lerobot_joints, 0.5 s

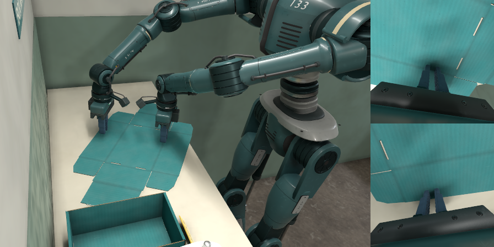R joints 75 22 -117 46 -78 56 52, 575 -249 14, 2 -1 -100, 47 88 0, 13. L joints 69 -19 -116 55 -97 63 52, 382 -149 14, 1 0 -100, -47 -88 0, 13. Torso joints 494. Base. Camera 702 772 694, -33 -78 -54, -93 35 8
{"right_j1.pos": 74.7, "right_j2.pos": 21.9, "right_j3.pos": -117.1, "right_j4.pos": 45.7, "right_j5.pos": -77.9, "right_j6.pos": 56.3, "right_j7.pos": 51.7, "right_grip.pos": 12, "left_j1.pos": 69.2, "left_j2.pos": -18.8, "left_j3.pos": -116.4, "left_j4.pos": 55.3, "left_j5.pos": -96.7, "left_j6.pos": 63.0, "left_j7.pos": 52.1, "left_grip.pos": 12, "t1.pos": 493.7, "forward.pos": 0.0, "left.pos": 0.0, "turn_left.pos": 0.0}

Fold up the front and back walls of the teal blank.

{"right_j1.pos": 76.3, "right_j2.pos": 21.6, "right_j3.pos": -119.1, "right_j4.pos": 57.0, "right_j5.pos": -82.9, "right_j6.pos": 54.1, "right_j7.pos": 43.1, "right_grip.pos": 12, "left_j1.pos": 63.9, "left_j2.pos": -21.8, "left_j3.pos": -112.7, "left_j4.pos": 57.9, "left_j5.pos": -105.0, "left_j6.pos": 67.1, "left_j7.pos": 80.5, "left_grip.pos": 12, "t1.pos": 493.1, "forward.pos": -0.2, "left.pos": 0.0, "turn_left.pos": 0.0}
